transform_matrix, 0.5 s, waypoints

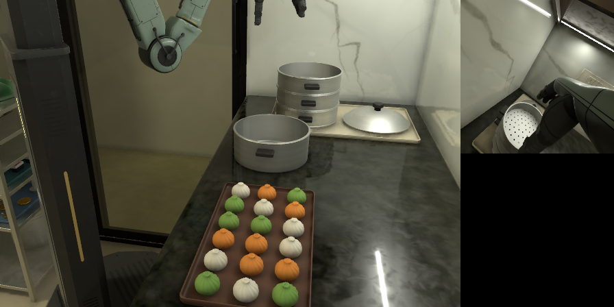R 579 -46 1145, 25 -2 -97, 81 -54 22, 112, tips 20 -10 148, 27 121 150, 5 122 150, -16 122 145. Base. Camera -247 -1131 1336, 46 77 -44, 86 -52 0
matrix: 0.529 0.811 0.250 0.579 0.840 -0.541 -0.021 -0.046 0.118 0.221 -0.968 1.145; gripper: 0.112; thumb: 0.020 -0.010 0.148; index: 0.027 0.121 0.150; middle: 0.005 0.122 0.150; ring: -0.016 0.122 0.145
base: 0.000 0.000 0.000

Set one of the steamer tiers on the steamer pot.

matrix: 0.430 0.864 0.262 0.572 0.899 -0.436 -0.041 -0.061 0.079 0.253 -0.964 1.098; gripper: 0.073; thumb: 0.020 0.012 0.149; index: 0.027 0.101 0.150; middle: 0.005 0.101 0.150; ring: -0.016 0.101 0.145
